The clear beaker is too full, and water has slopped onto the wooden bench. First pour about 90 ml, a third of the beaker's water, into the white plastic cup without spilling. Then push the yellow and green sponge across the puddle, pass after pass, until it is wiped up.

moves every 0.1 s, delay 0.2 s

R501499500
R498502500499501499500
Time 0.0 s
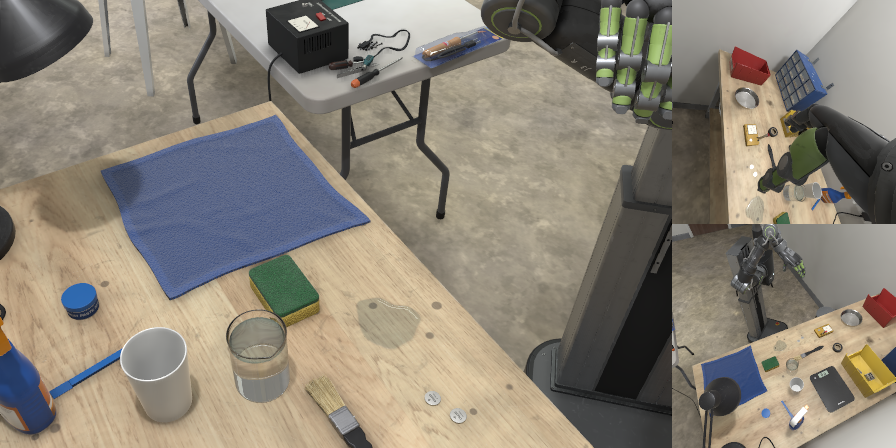C544 R567582381500600500475500403083t516498613i525600610m507602614r489602610l471598591e556598451

R493505501498502498500
R484511502497504497500e491518504
R475517503495507495500e487529504
R466523503492509492500e486537509
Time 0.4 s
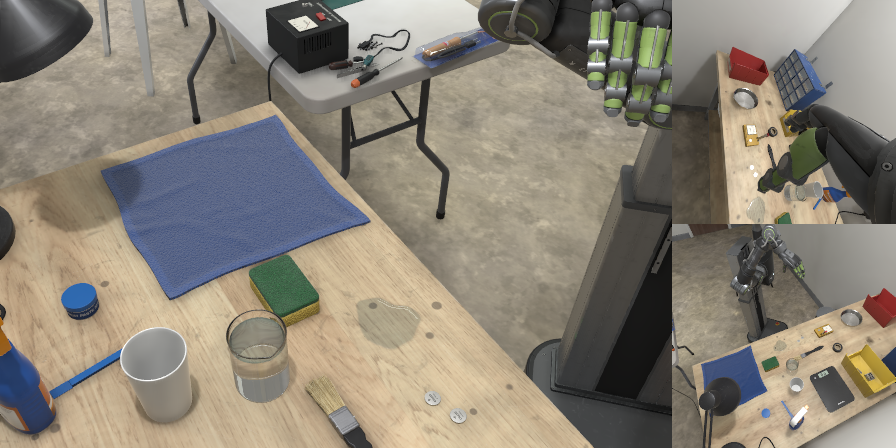C544 R564585381502600497472498404083t516498613i525600610m507602614r489602610l471598591e554601452

R459527504491511490500e488541515
R455529505490512490500
R455530506490513490500
R455531505490512490500
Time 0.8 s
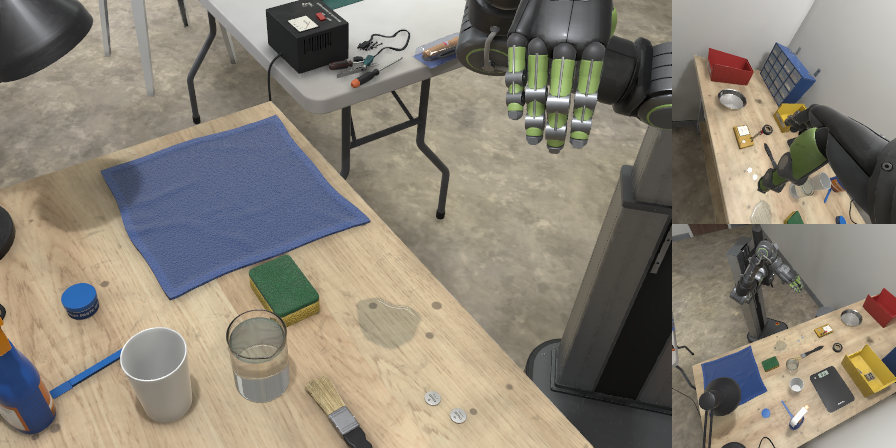C544 R548595382513598484458491410083t516498613i525600610m507602614r489602610l471598591e549617457

R456531505490512490500
R456531505490512490500
R456531505490512490500
R456532505490512490500
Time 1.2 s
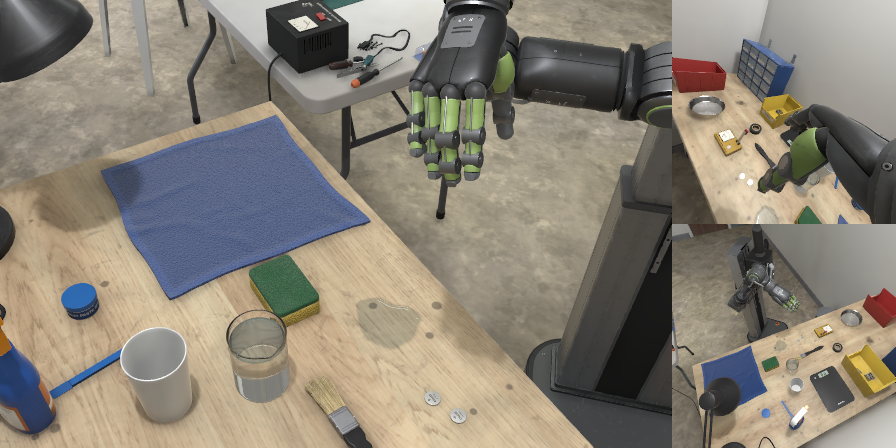C544 R529608384524592468442487420083t516498613i525600610m507602614r489602610l471598591e550632464

R457534505490513490500
R459535505490513490500
R460536505490513490500
R460536504490512490500
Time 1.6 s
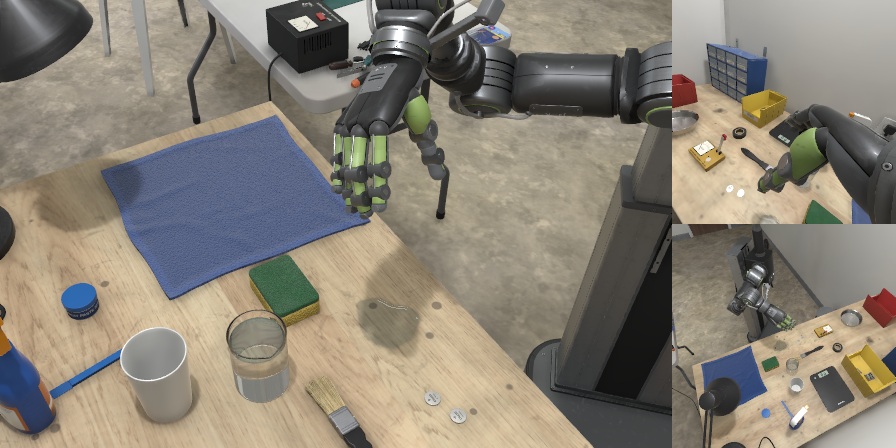C544 R511621385529582451427486433083t516498613i525600610m507602614r489602610l471598591e553642469

R460537504490512490500
R460537504489513490500
R461537505489513490500
R461537505490513490500
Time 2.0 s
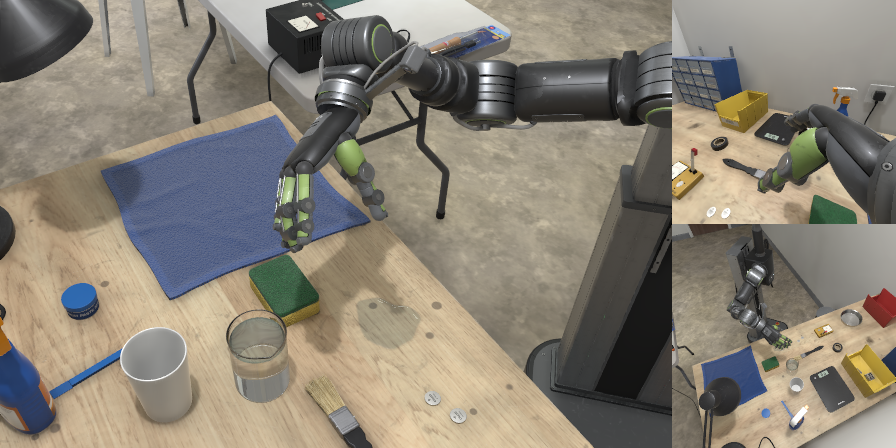C544 R495636387531569435415489448083t516498613i525600610m507602614r489602610l471598591e555649471

R461537504490512490500e499500498
R463534503491511491500e497496496
R468529503492511492500e496496494
R475522502493509494500e496495494
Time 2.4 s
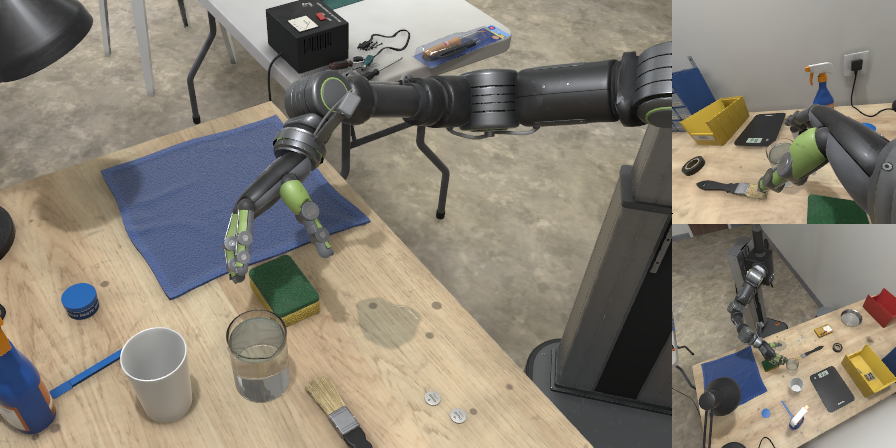C544 R479651388528555421407496464083t516498613i525600610m507602614r489602610l471598591e555650470

R484514501495506496500e496494495
R491507500
R497502500
R500499499500501500500
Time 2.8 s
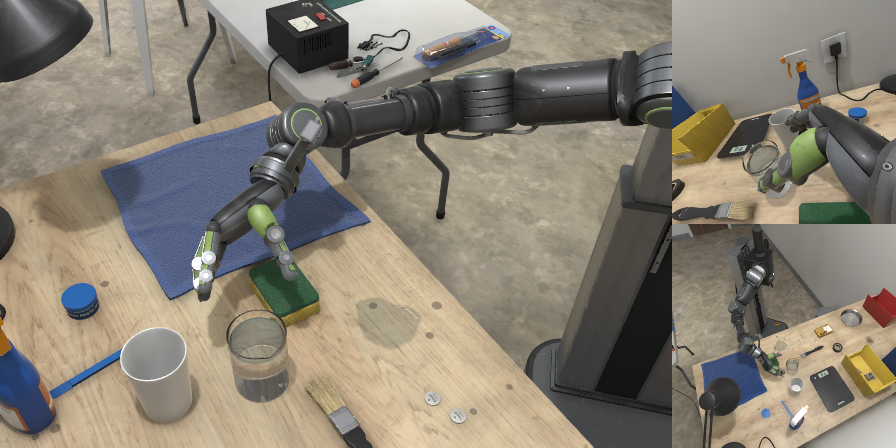C544 R470658389524547415404500472083t516498613i525600610m507602614r489602610l471598591e554648468

hold
hold
R503503497
R504508493
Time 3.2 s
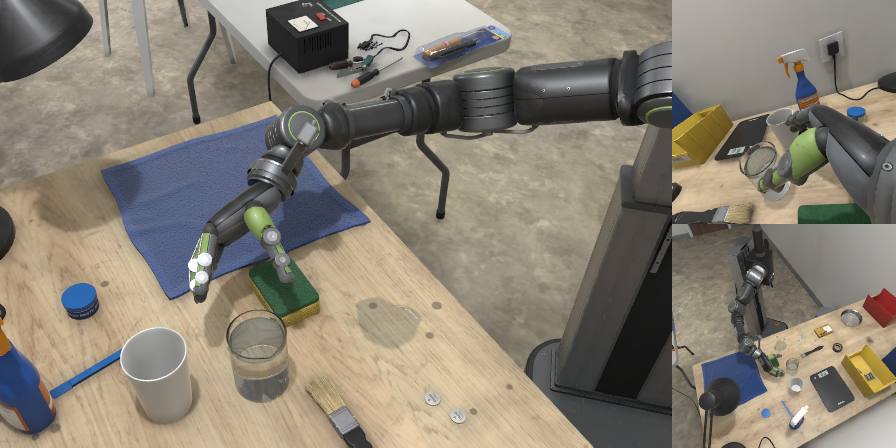C544 R470658389524547415404500473083t516498613i525600610m507602614r489602610l471598591e554648468

R505516487e498498498
R505522482e498498496
R506525480e497496495
R507523480e497498493
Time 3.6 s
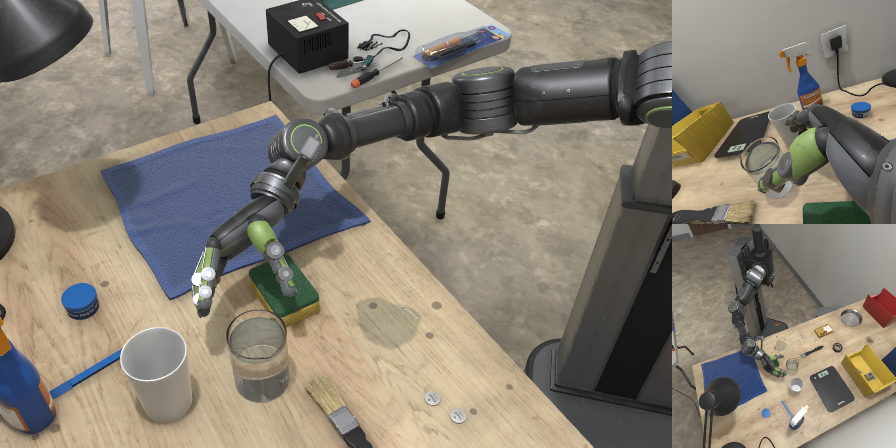C544 R471664384524547415404500473083t516498613i525600610m507602614r489602610l471598591e554647468

R507519482e497497493
R506514484e497497493
R504509488e497496494
R503505492e497496495
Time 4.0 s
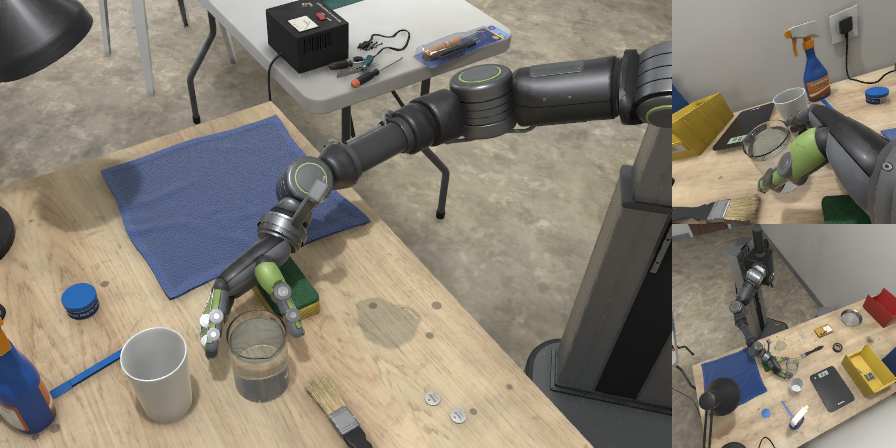C544 R474673377524547415404500473083t516498613i525600610m507602614r489602610l471598591e552646465

R502502496e498497497
hold
hold
Rt500503500i500498501m500497500r500498501l500498501
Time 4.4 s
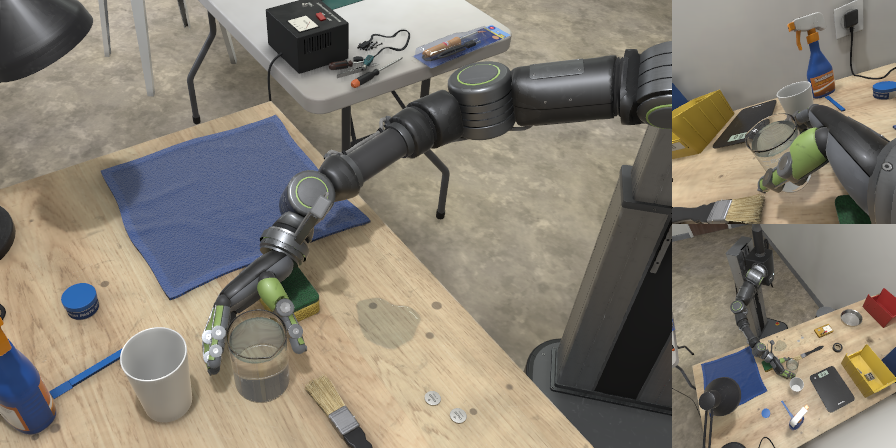C544 R474675374524547415404500473083t516498613i525600610m507602614r489602610l471598591e552645464

Rt500508500i500493502m500492500r500492501l501495503
Rt500512500i500490503m500488500r500489501l501493504
Rt500511500i500491502m500488500r500489500l501494503
Rt500500499i500491502m500488500r500489500l501492503
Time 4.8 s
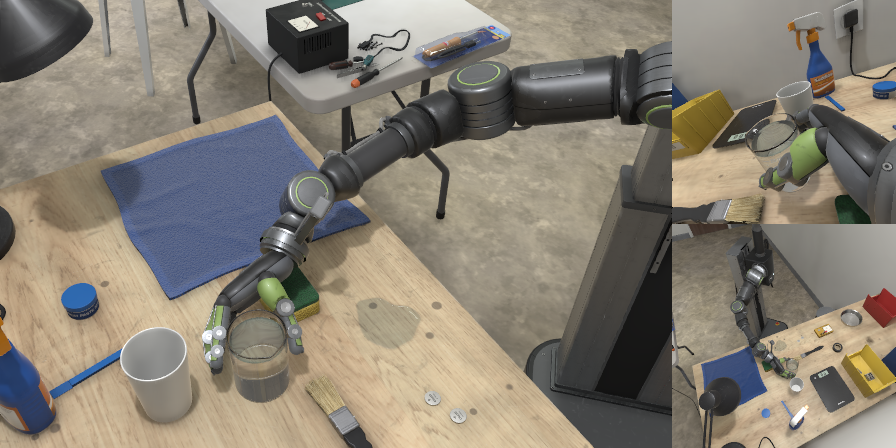C544 R474675374524547415404500473073t516505614i525594612m506594614r489594611l471593593e552645464

Rt500497500i500502500m500488500r500488500l500490503
Rt500508500i499500500m500501500r500499500l500498501
Rt501527499i499494501m500502500r500504500
Rt503541493i499486501m500498499r500505500
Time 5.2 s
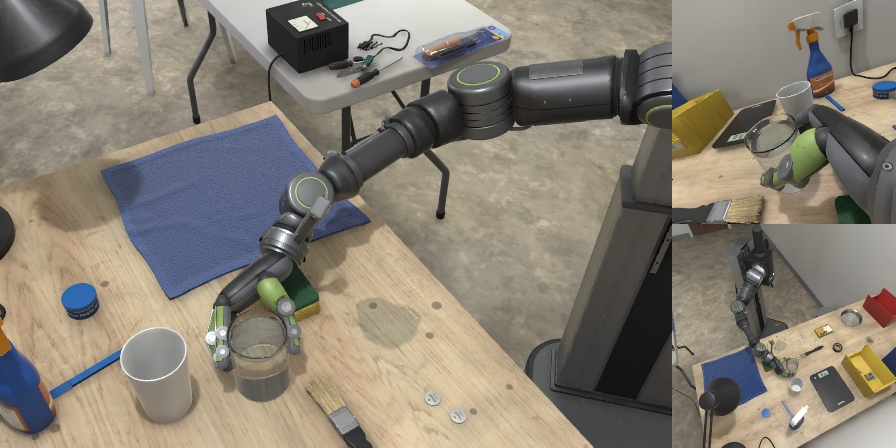C544 R474675374524547415404500473068t516503613i525591612m507584615r489583611l472584597e552645464

Rt503541491i500483501m500490499r500495500l500499500
Ri500482501r500495500
Rm500488499
Rt503539490i499483501r500495500l500499501
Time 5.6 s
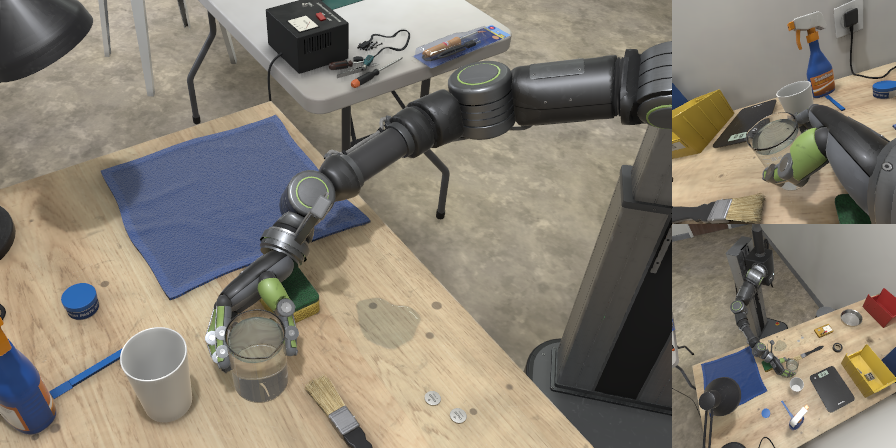C544 R474675374524547415404500473062t516510614i525589612m507588614r489587611l472585596e552645464

Rt504540490i499482501m499487499l500498501
hold
hold
hold
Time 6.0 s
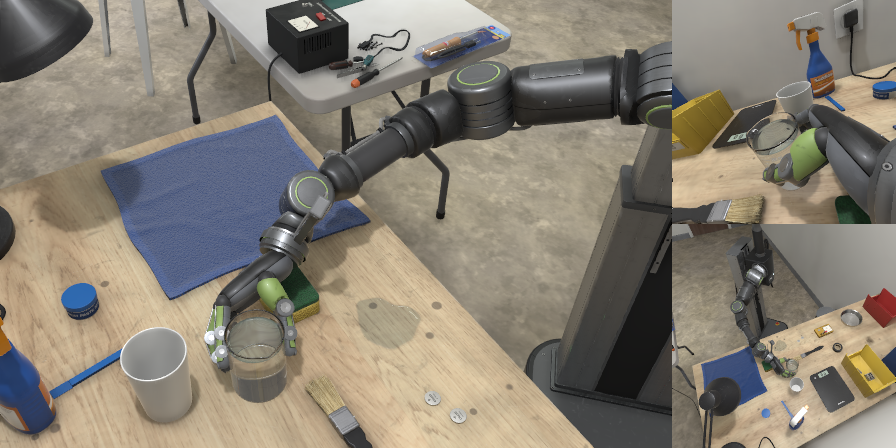C544 R474674374524547415404500473063t516509614i524589613m506587614r489587611l472583597e552645464

R502496500t504541489i500480501m500486499r500494500l500499500
R502494500
R501489502500501500500
R499485505500503500500
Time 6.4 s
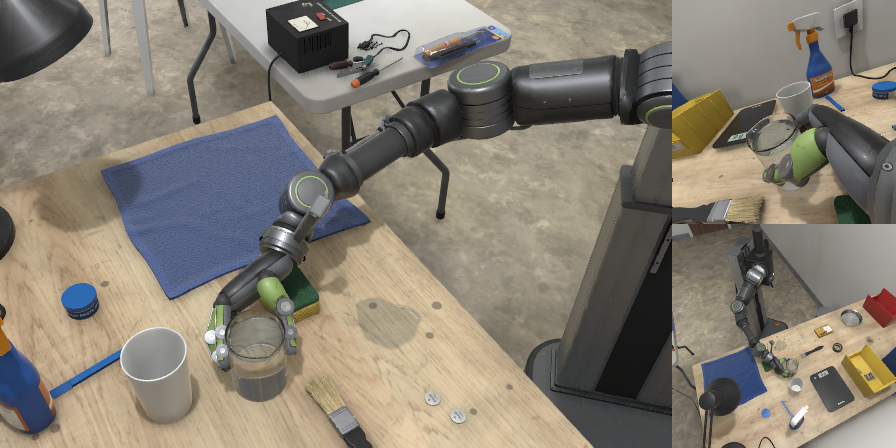C544 R474674374524547415404500473063t514508613i525588613m506586614r488586611l472582597e552645464

R496481510500506501500t506544489i499481500m500487498r500494500l500499500
R493479514500508501500
R490477519501510500500
R487476522501513500500
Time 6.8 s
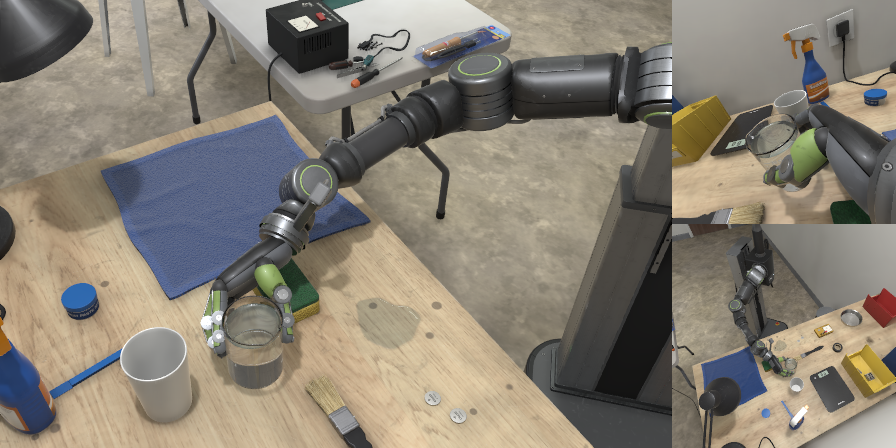C544 R472668378518548414402500480062t513507613i525586613m507586614r488586611l472581597e552642468

R485478523501515500500
R482479523501516501500
R478481518501517501500
R475483513501518501500
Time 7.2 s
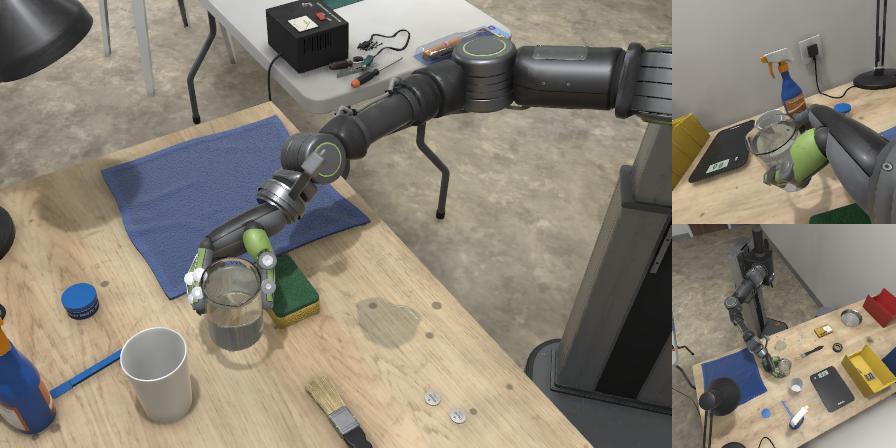C544 R464661387501550413400500499062t513508613i525586613m507586614r488586611l472581597e553638473

R472487507501518500500
R470490503501518500500
R470492498501517500500
R472494495501515500500
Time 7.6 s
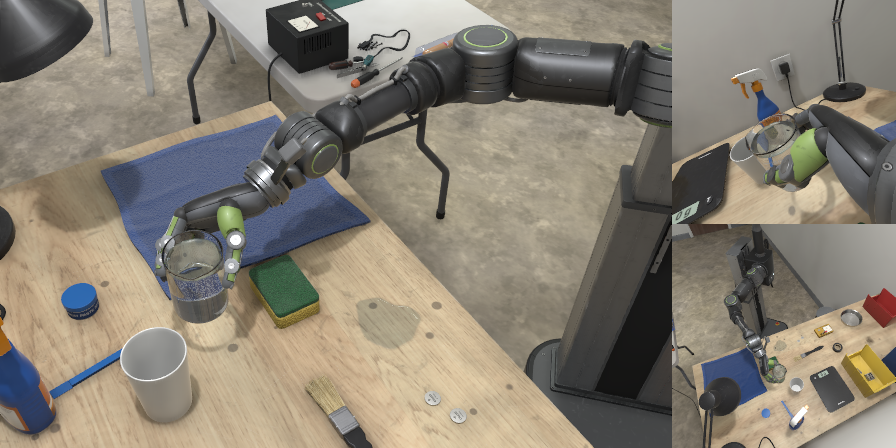C544 R452656391479551416403499523062t513508613i525586613m507586614r488586611l472581597e551633468

R476495495501512501500
R481495496501510501500
R487495497500508500500
R492496498500506500500
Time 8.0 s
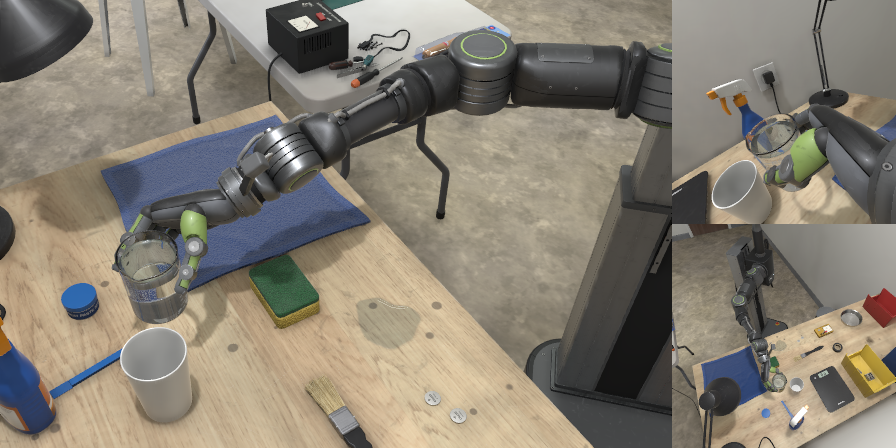C544 R441655388465552422408498539062t513508613i525586613m507586614r488586611l472581597e548629456

R497497500
R500497501
hold
hold
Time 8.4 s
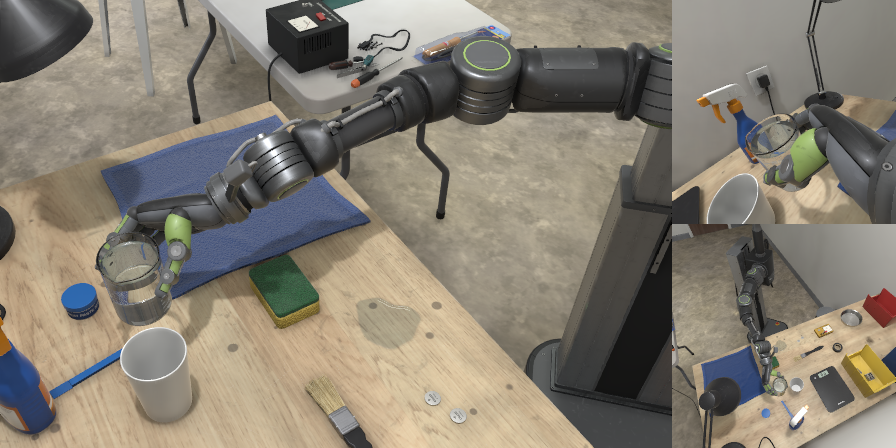C544 R438654388462552424410498544062t513507613i525586613m507586614r488586611l472581597e548628451

hold
hold
hold
R504496501
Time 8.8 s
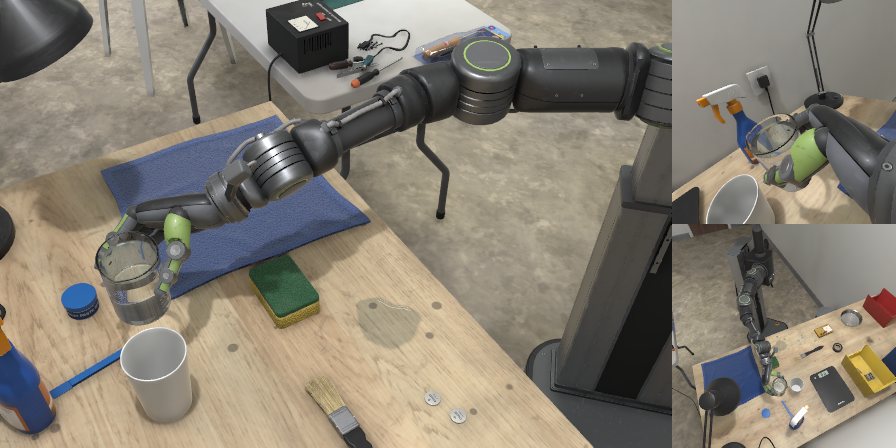C544 R438654388462552424410498544062t513507613i525586613m507586614r488586611l472581597e548628451

R505496501
R505496501
hold
hold
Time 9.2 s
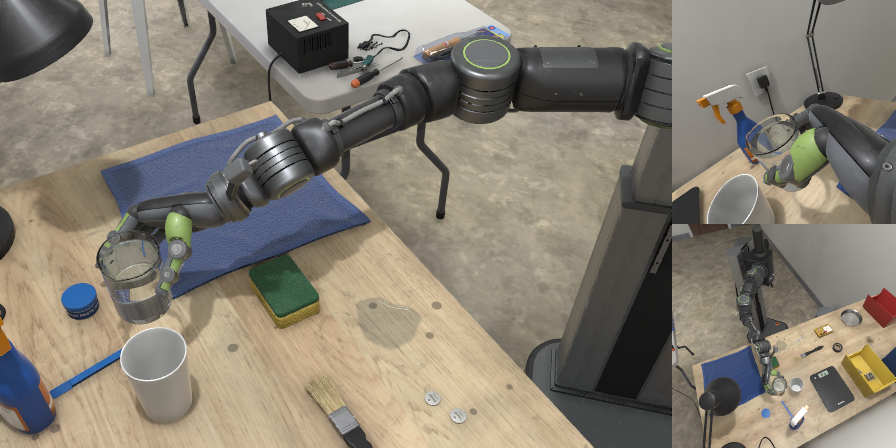C544 R439654388461552424410498544062t513507613i525586613m507586614r488586611l472581597e548628452

hold
hold
hold
hold
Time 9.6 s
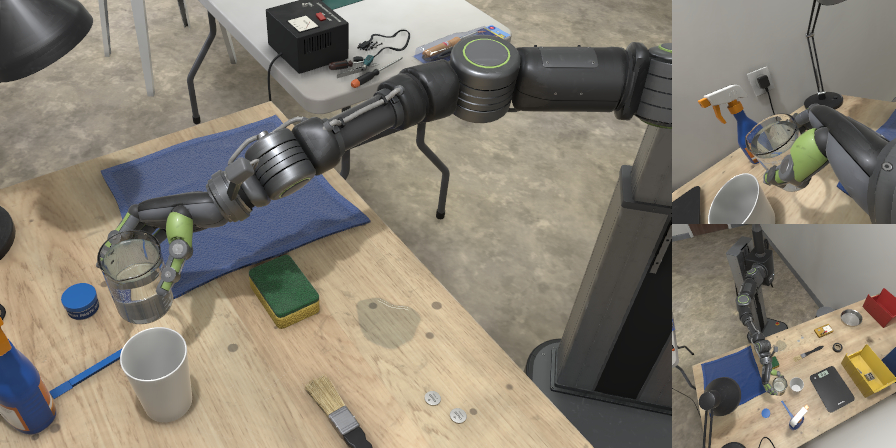C544 R439654388462552424410498544062t513507613i525586613m507586614r488586611l472581597e548628452

hold
hold
R505499496502500501500
R507498490506500502500
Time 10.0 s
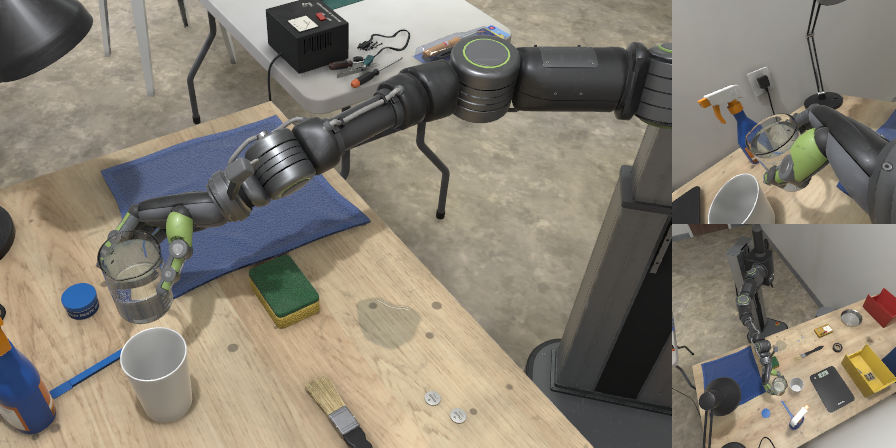C544 R439654388461552424410498544062t513507613i525586613m507586614r488586611l472581597e548628452

R509492484518500506500
R509486482529500510500
R508492487535500512500
R505502494535500512500
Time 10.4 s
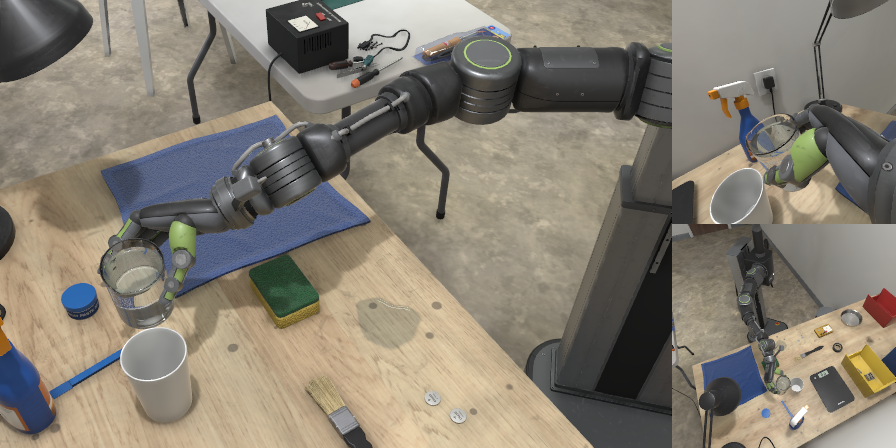C544 R441652383457565437411482542062t513508613i525586613m507586614r488586611l472581597e548627448

R503505499526500509500
R502501500515500505500
R502497500508500503500
R503497499507500502500
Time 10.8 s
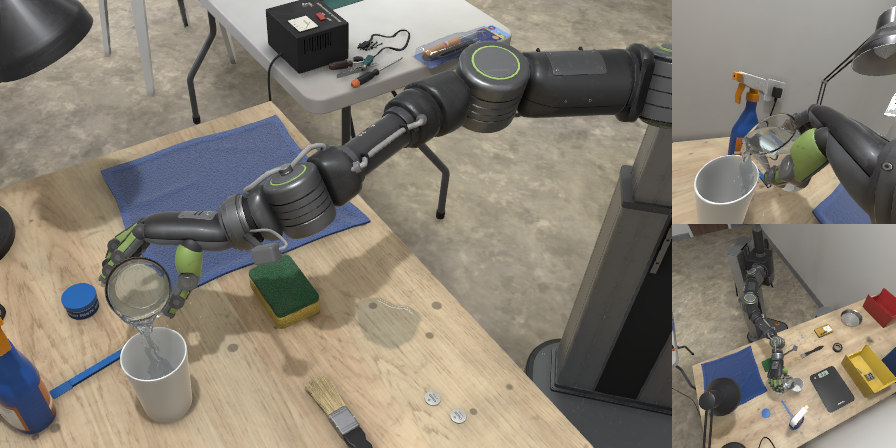C544 R441654382448577464415457531062t513507613i525585613m507585614r488586611l472581597e548626442

R503497499507500502500
R503497500506500502500
R503497500505500502500
R503497499505500502500
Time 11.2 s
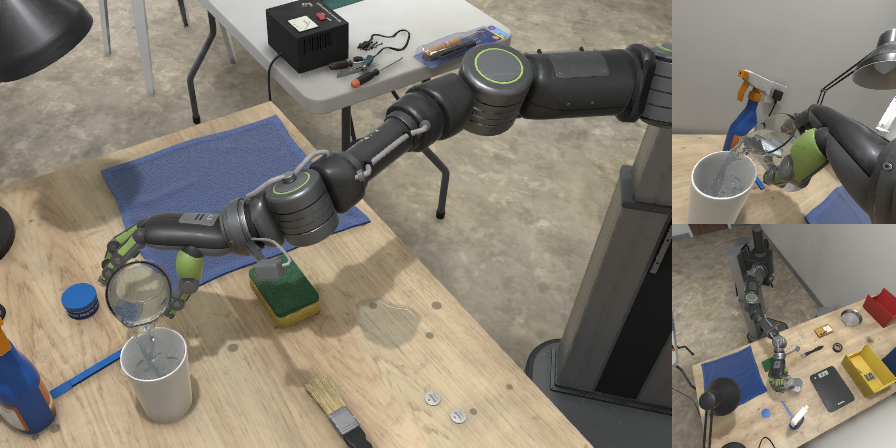C544 R442653382445578471417451526062t514507613i525585613m507585614r488586611l472581597e548625440

R503497499505500502500
R503497499505500502500
R503497500505500502500
R502497500505500501500
